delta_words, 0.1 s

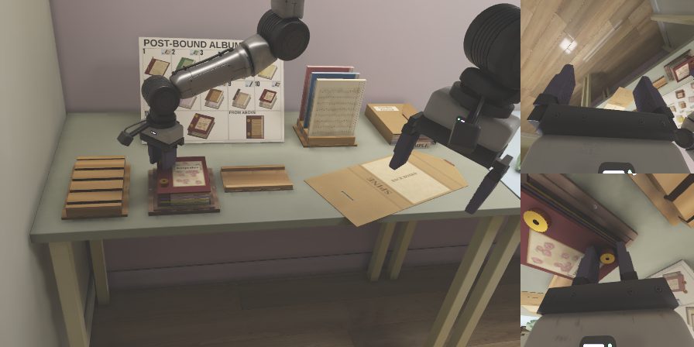R -185 623 986, 0 100 0, -84 0 54, 30. L 251 304 488, -17 99 -2, -76 -12 64, 94. Base. Camera 693, 5 54 84, 100 -9 0

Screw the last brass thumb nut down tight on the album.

R right 1 away 1 tipaway 0 L right 0 B500500500
